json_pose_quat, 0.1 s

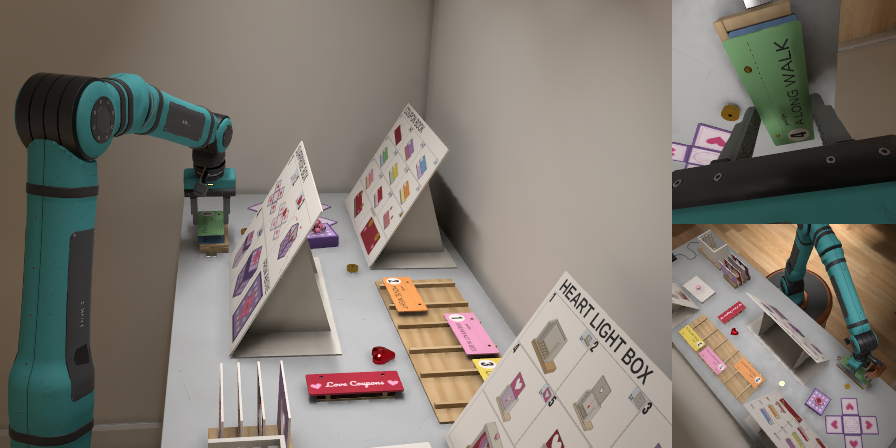R 464 583 51, 6 25 -97, -97 24 0, 57. Base. Camera 46 -1157 727, 36 86 -36, 93 -37 3
{"arm": {"position": [0.464, 0.583, 0.051], "rotation": [0.102, -0.612, 0.780, 0.079], "gripper": 0.057}, "base": [0.000, 0.000, 0.000]}

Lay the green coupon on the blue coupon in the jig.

{"arm": {"position": [0.463, 0.583, 0.045], "gripper": 0.045}}
